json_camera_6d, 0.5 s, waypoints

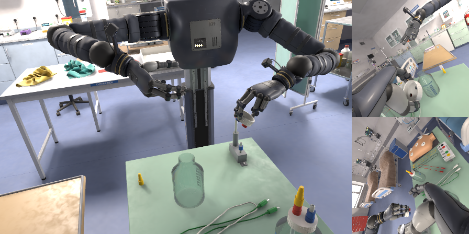R 5 -109 712, 97 -6 25, 19 83 -53, 82, tips 15 -2 124, 24 95 125, 7 95 126, -10 40 66, -22 39 59. L 218 -5 811, -39 87 31, 77 11 63, 51, tips 15 -14 124, 24 -79 125, 6 -80 125, -10 -42 56, -22 -42 51. Base. Camera 652, -8 -87 -48
{"right": {"position": [0.005, -0.109, 0.712], "rotation": [0.179, -0.560, -0.809, 0.187, 0.826, -0.531], "gripper": 0.082, "thumb": [0.015, -0.002, 0.124], "index": [0.024, 0.095, 0.125], "middle": [0.007, 0.095, 0.126], "ring": [-0.010, 0.040, 0.066], "little": [-0.022, 0.039, 0.059]}, "left": {"position": [0.218, -0.005, 0.811], "rotation": [-0.511, -0.485, 0.709, 0.767, 0.114, 0.631], "gripper": 0.051, "thumb": [0.015, -0.014, 0.124], "index": [0.024, -0.079, 0.125], "middle": [0.006, -0.080, 0.125], "ring": [-0.010, -0.042, 0.056], "little": [-0.022, -0.042, 0.051]}, "base": [0.000, 0.000, 0.000]}

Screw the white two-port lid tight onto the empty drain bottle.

{"right": {"position": [0.005, -0.108, 0.712], "rotation": [0.179, -0.560, -0.809, 0.187, 0.826, -0.531], "gripper": 0.081, "thumb": [0.015, -0.002, 0.124], "index": [0.023, 0.095, 0.125], "middle": [0.007, 0.095, 0.126], "ring": [-0.010, 0.041, 0.065], "little": [-0.021, 0.038, 0.058]}, "left": {"position": [0.158, -0.067, 0.769], "rotation": [-0.518, -0.693, 0.501, 0.363, 0.352, 0.863], "gripper": 0.036, "thumb": [0.016, -0.036, 0.121], "index": [0.023, -0.068, 0.124], "middle": [0.005, -0.069, 0.123], "ring": [-0.011, -0.043, 0.056], "little": [-0.021, -0.041, 0.052]}, "base": [0.000, 0.000, 0.000]}
